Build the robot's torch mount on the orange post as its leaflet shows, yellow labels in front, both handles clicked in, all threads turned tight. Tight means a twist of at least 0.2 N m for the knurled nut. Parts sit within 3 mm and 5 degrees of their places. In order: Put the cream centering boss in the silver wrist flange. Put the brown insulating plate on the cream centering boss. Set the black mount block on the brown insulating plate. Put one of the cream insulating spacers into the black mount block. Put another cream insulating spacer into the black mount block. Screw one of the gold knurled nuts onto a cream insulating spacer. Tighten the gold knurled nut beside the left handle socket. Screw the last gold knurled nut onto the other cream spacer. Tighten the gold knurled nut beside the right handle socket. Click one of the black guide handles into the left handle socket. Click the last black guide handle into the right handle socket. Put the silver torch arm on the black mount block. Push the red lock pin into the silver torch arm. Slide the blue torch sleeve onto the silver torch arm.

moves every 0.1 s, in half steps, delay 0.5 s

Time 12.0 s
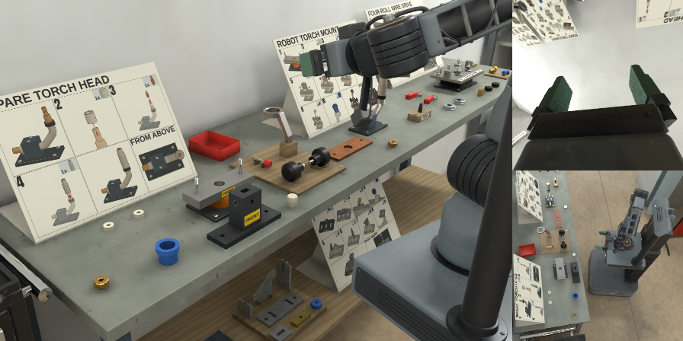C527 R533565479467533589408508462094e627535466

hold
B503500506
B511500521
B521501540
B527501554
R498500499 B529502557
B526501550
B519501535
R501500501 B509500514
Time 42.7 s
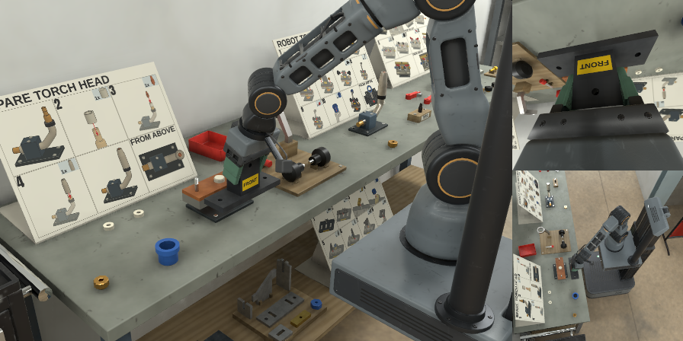C527 R493626495476594523432501427056e573533470

hold
hold
hold
R501496499
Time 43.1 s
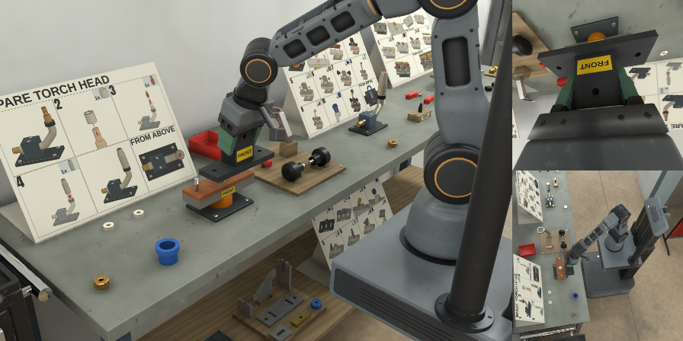C527 R490617503476594523432501427056e576532471

hold
hold
hold
R489498514500498500500
R473500529
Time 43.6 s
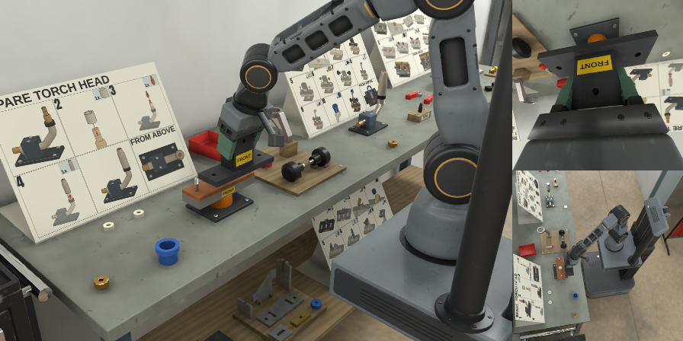C527 R490619503476594524431501427056e574532471

R460502542
R459502543500498503500
R467504535
R480506522
R491504508500500500500
hold
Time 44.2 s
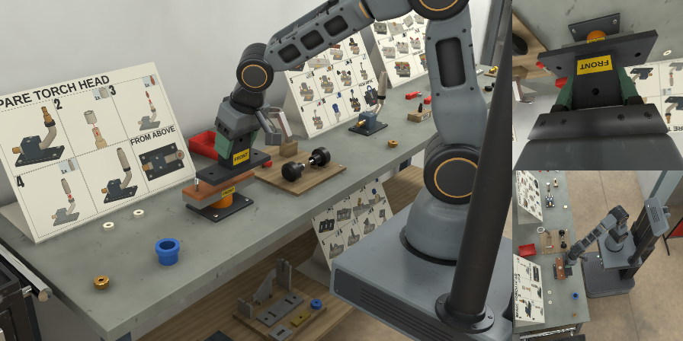C527 R487620506476594523432501427056e571533472

hold
hold
hold
hold
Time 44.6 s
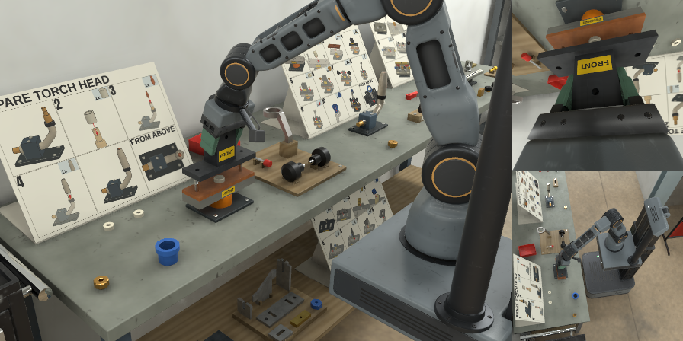C527 R480622513475594523432500426056e563536476

R501496499
R501500499
R501504499
R500506500
R500506500
R501506499
R501506499
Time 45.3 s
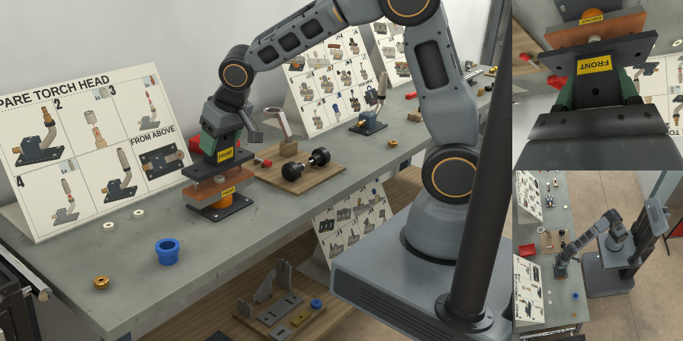C527 R480622513475594523433500426056e563536476

R501506499
R501506499
R501506499
R500506500
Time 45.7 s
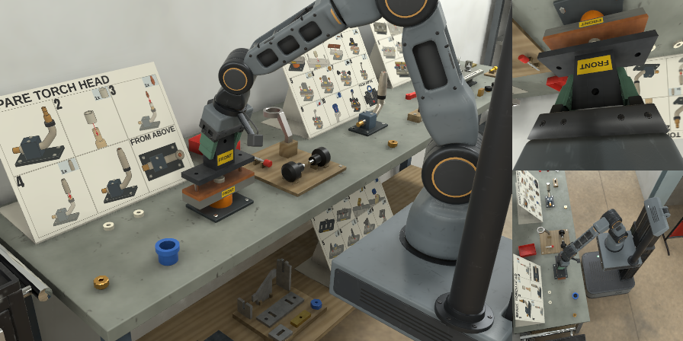C527 R480625513475594523433500426056e562537477

R500508500
R501506499
R504504499
R504502499
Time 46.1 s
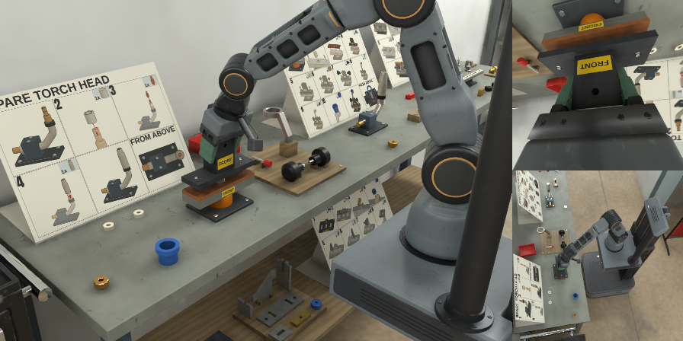C527 R480627513475594523432500426056e561537477

R503502497
R503502497
R503502497
R503502497
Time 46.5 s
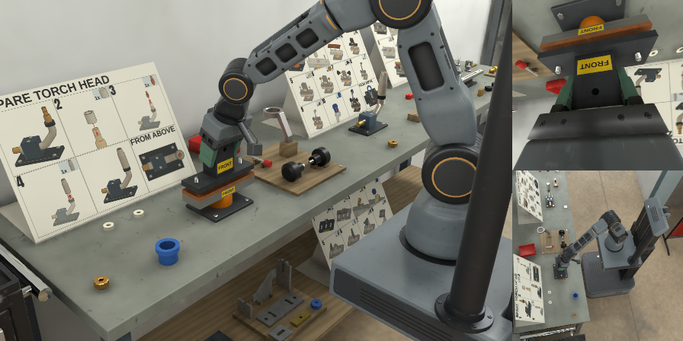C527 R480629513475594523432500426056e560538478

R503504497
R503504497
R503504497
hold
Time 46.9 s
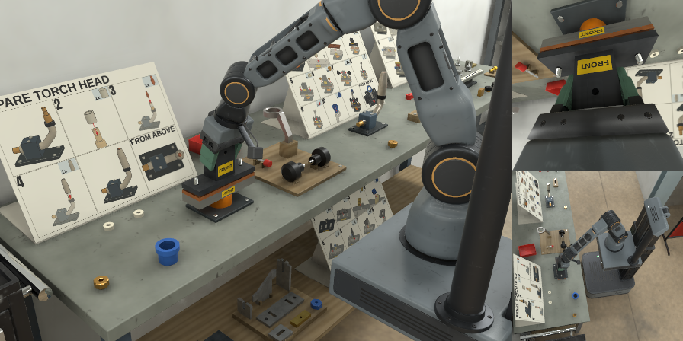C527 R480630513474594523432500427056e560538478

hold
R503502497
R501502499499500499522
hold
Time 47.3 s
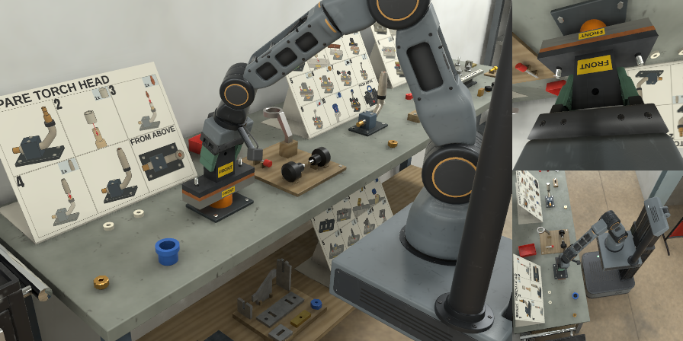C527 R480631513475594524432500427056e559538478

hold
hold
hold
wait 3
R506480494
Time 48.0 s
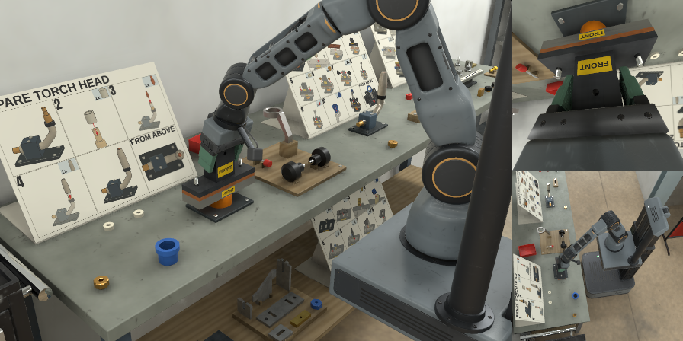C527 R480631513475594523432500427074e559538478

R511458489
R519432482
R517420478500500500460
R490420470501496501460
R457434464501492501460
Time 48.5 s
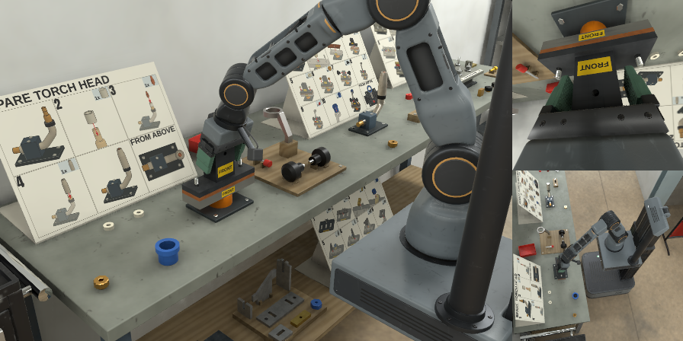C527 R480631513475594523432500427078e559538478

R423462461501488501460
R404488462501488501500
R396500465500488503500
R394504464501488504500
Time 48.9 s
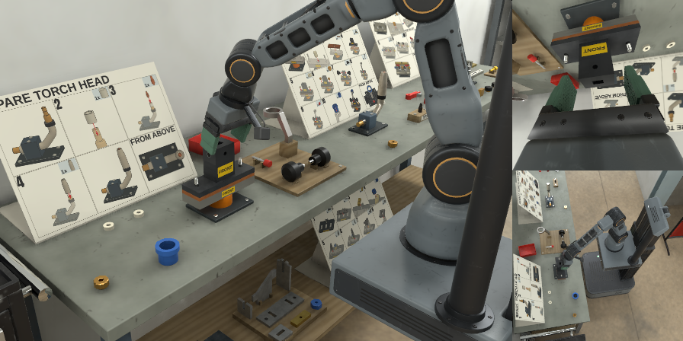C527 R482614508474594523433500426075e569534473

R399516465501486504500
R403534467501486504500
R414558472501486504500
R427576477503486506500
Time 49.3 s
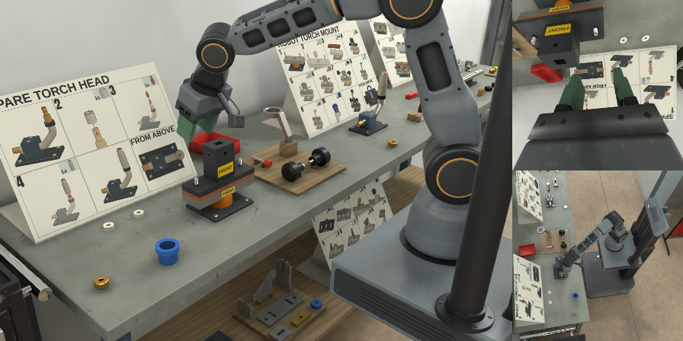C527 R467609500472593522438500421043e562536473

R435588480503488506500
R442590481503488506500
R451586487501490504500
R460576494501492504500
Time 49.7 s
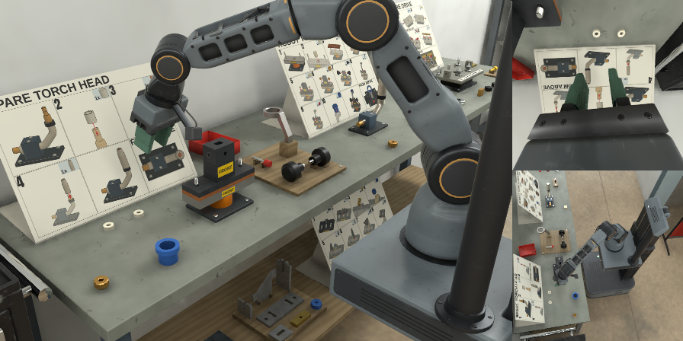C527 R446614493468593520446500416035e545546473

R470558501
R482540504501496501500
R491520506
hold
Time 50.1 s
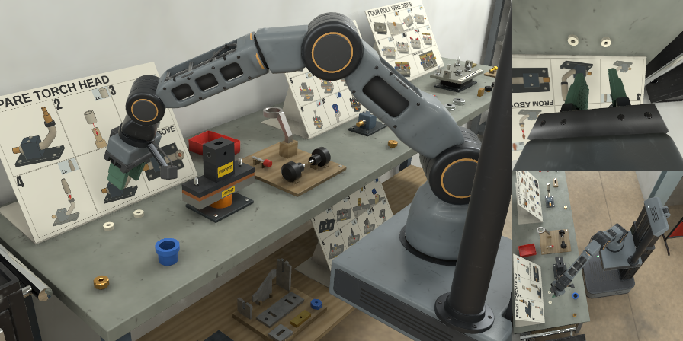C527 R431634488464591519455500411035e529561472

hold
hold
hold
hold
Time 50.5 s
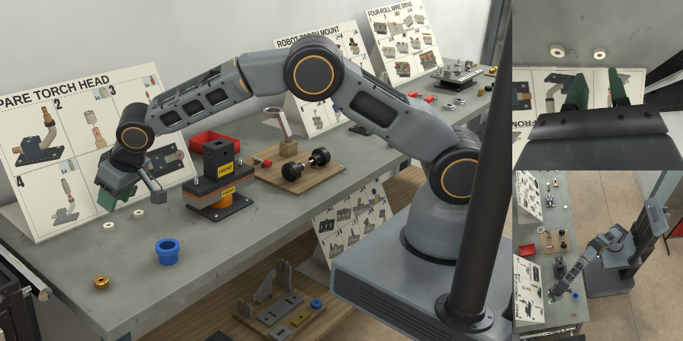C527 R427643488462591518457500410035e524567473

hold
R492514497
R480530497500502500500
R476546501
R477550505
R482542507
R486530506
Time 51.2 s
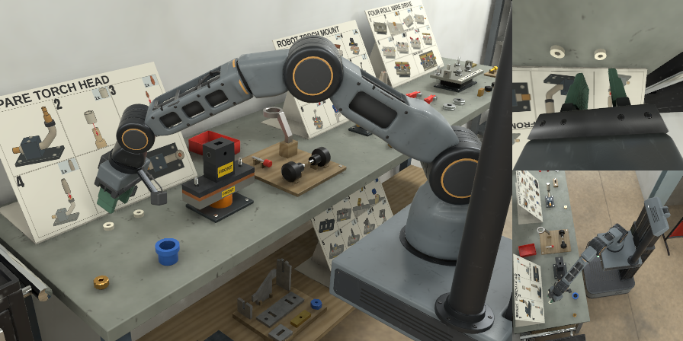C527 R427643488462591518457500410035e524567473

R493514504
hold
hold
R501500499500500500465
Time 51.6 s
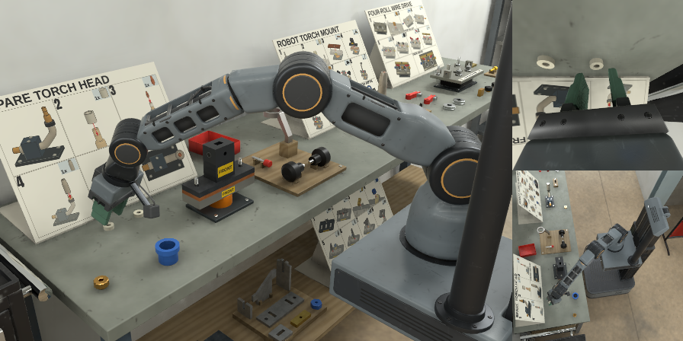C527 R422653489462591518457500410035e519578473

hold
R500500500
hold
hold
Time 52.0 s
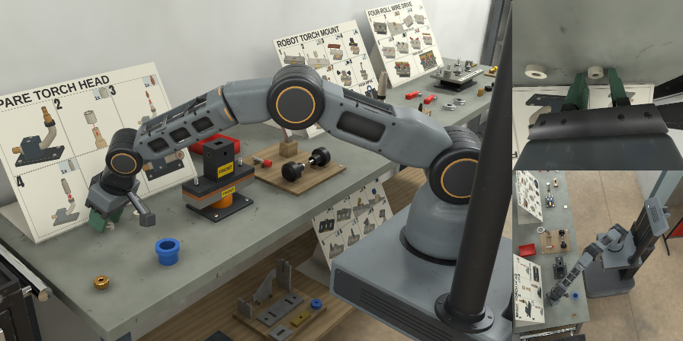C527 R420656489462591518457500410035e518580474

hold
hold
hold
R501480501
R504458501499506499500
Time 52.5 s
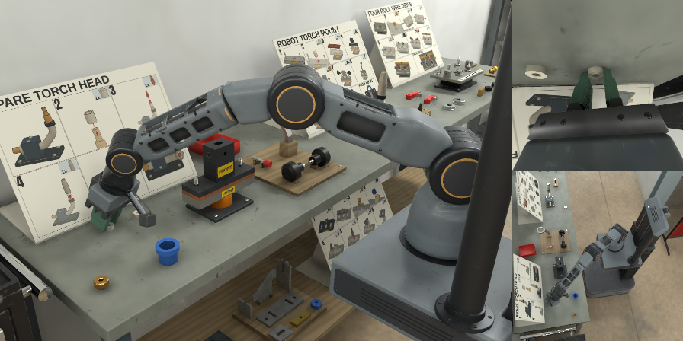C527 R420656489462591519457500410021e518580474

R518434504493526496500
R534424506486548491500
R544418510485564490500
R548418512486572489500
R551424512489574489500
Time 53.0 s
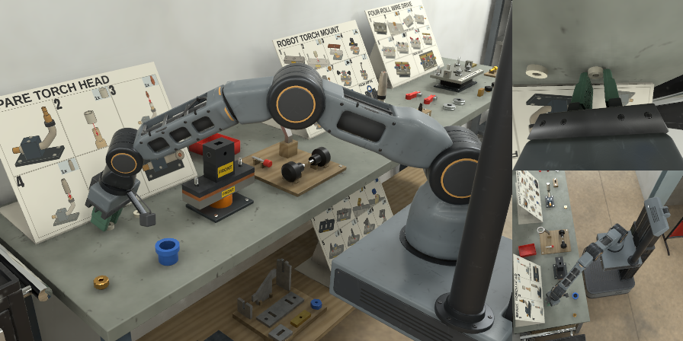C527 R420654489462591519457500410021e518579474

R554434512493574490500
R562450515497576491500
R571468515500576492500
R582482518503576492500
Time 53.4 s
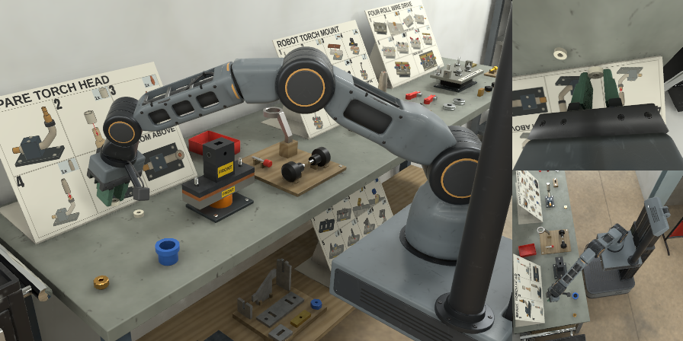C527 R428637491475594522427496432021e523570473

R590494518506576492500
R596498521511574492500
R596502521516572493500
R582510518517566495500
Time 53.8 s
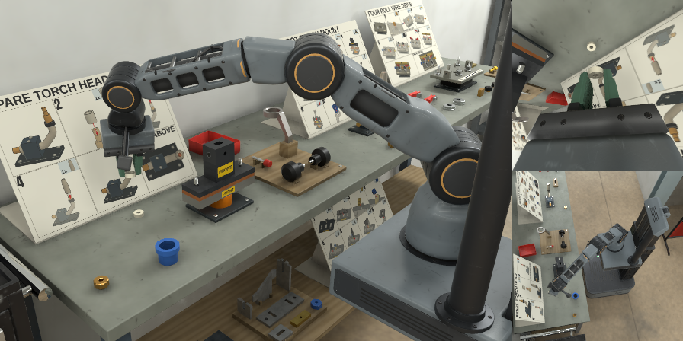C527 R438625493492596525404499473021e526565473

R562520515516556496500
R535530507511538497500
R517530503506520497500
R504518501501508499500
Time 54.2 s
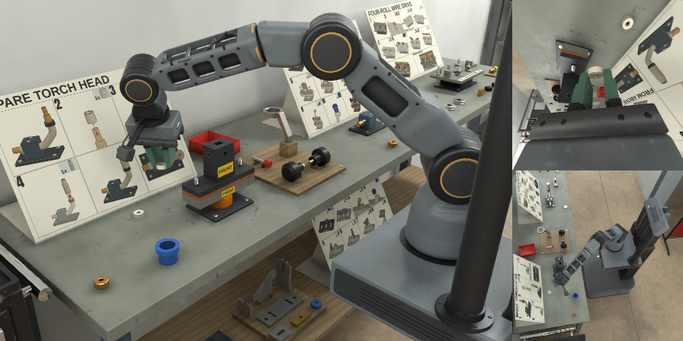C527 R456623497512595529404503527021e532557474

hold
R500500500
hold
hold
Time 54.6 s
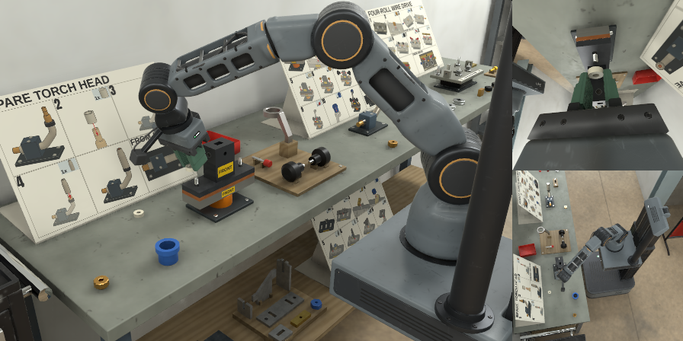C527 R470627500526591532422501563021e536553474

hold
hold
R501502501
R504504504
R504506507
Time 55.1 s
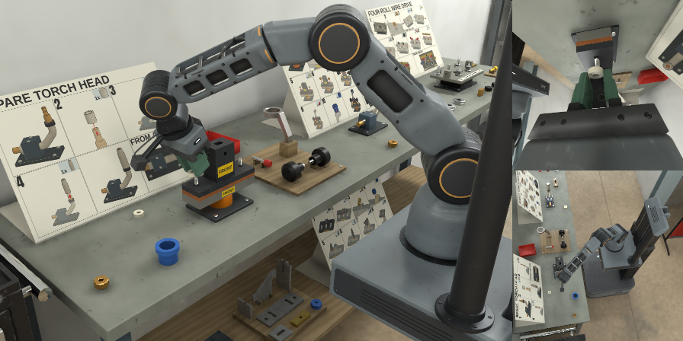C527 R470629500528591531424501565021e535554474

R504506507
R504506507
R504506507
R503506506
R501508501
R500510500
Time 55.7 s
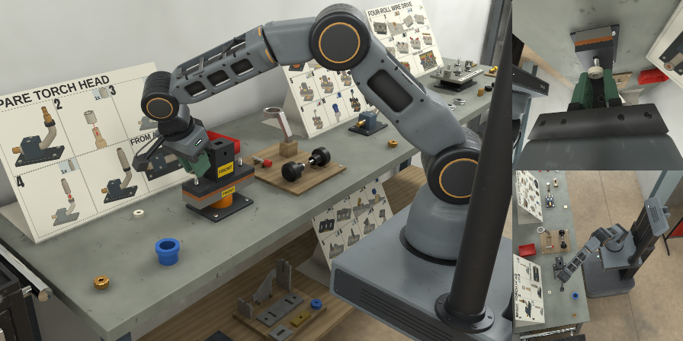C527 R471630502528591531424501565021e535554475

R500512500
R500510500
R500510500
R500510500
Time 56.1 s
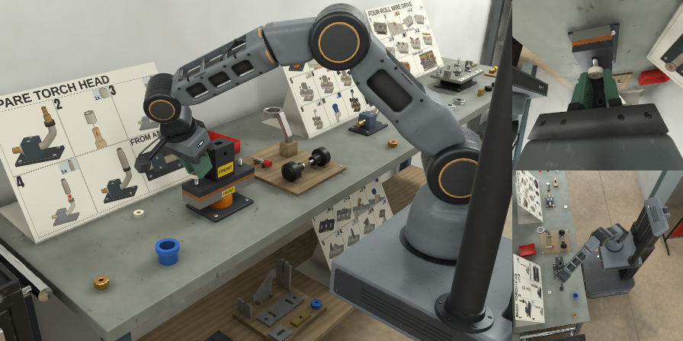C527 R471631503528591531424501565021e535554475

R500510500
R500510500
R500510500
R500510500
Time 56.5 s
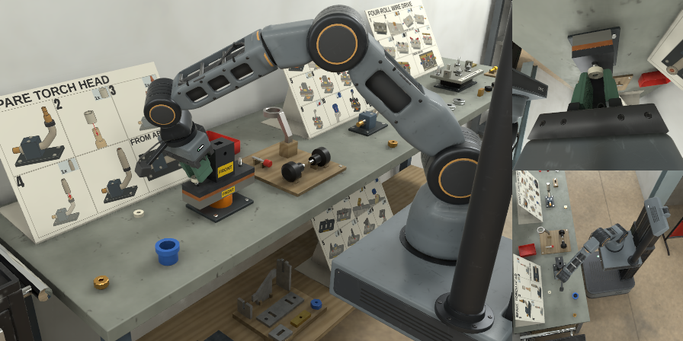C527 R471634503528591531424501565021e534555476

R500510500
R500508500
hold
hold
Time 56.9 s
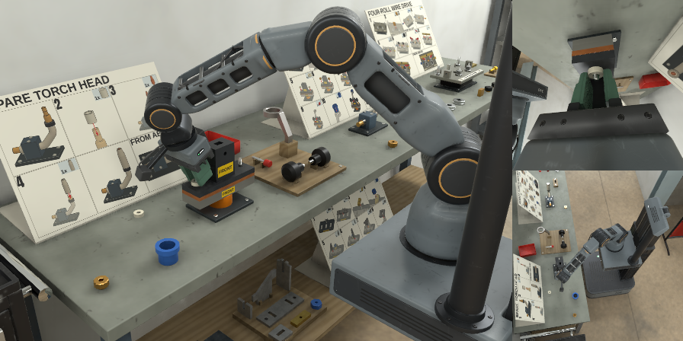C527 R471636503528591531424501565021e534556476

R500506500
R500502500500500500511
hold
hold
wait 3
